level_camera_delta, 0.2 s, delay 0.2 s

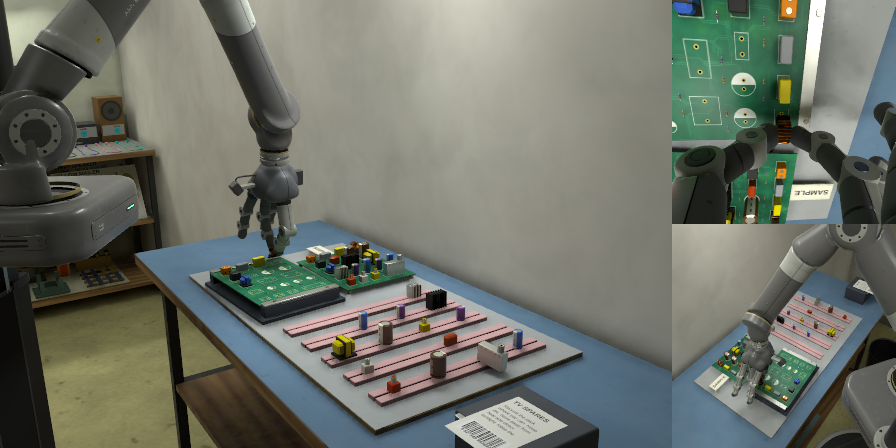R -144 413 1371, -6 99 10, -56 -12 82, 7, tips 0 -16 175, 30 95 176, 0 15 178, -30 103 174. Base. Camera 1301, -1 27 96, 100 3 0

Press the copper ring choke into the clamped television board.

R499512501497501498493t500523489i500500500m500464480r500506496 B500500500
